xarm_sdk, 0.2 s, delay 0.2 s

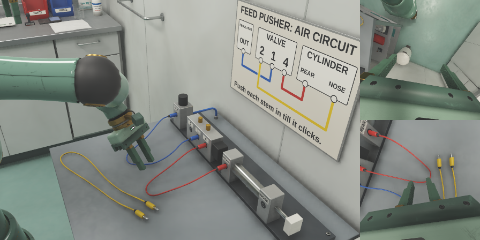R 449 -327 85, 21 -45 -87, -93 -36 -4, 30. L 351 358 365, 0 0 -100, 0 100 0, 110. Base. Camera 62 -979 680, 53 67 -52, 79 -62 0
right.set_servo_cartesian([449.3, -326.6, 85.0, -177.4, -29.7, -70.2])
right.set_gripper_position(234)
left.set_servo_cartesian([350.7, 358.0, 364.8, -179.9, 0.1, -180.0])
left.set_gripper_position(850)
base.move(0.0, 0.0, 0.0)

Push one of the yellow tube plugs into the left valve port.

right.set_servo_cartesian([402.8, -368.0, 59.1, -179.3, -29.8, -77.5])
left.set_servo_cartesian([350.7, 358.0, 364.7, -180.0, 0.1, -180.0])
base.move(0.1, 0.0, 0.0)
